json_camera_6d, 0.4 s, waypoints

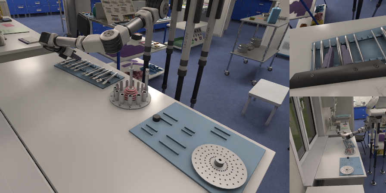R -417 -240 1203, 40 24 89, 81 35 -46, 24. Base. Camera 529, 7 -84 -53
{"arm": {"position": [-0.417, -0.240, 1.203], "rotation": [0.424, -0.904, 0.052, 0.814, 0.355, -0.460], "gripper": 0.024}, "base": [0.000, 0.000, 0.000]}

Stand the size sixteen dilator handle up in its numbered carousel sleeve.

{"arm": {"position": [-0.418, -0.213, 1.219], "rotation": [0.429, -0.901, 0.058, 0.814, 0.358, -0.458], "gripper": 0.024}, "base": [0.000, 0.000, 0.000]}
